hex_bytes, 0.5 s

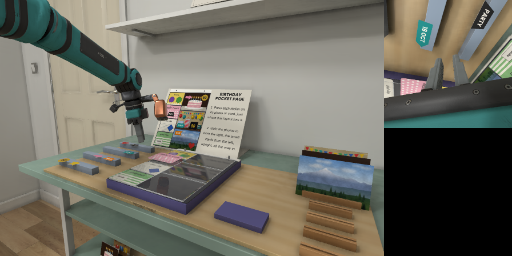R -198 209 874, 17 98 6, -4 -5 100, 19. Camera 288, 0 19 98, 100 0 0

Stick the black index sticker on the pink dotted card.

90B903820494777ADED3C
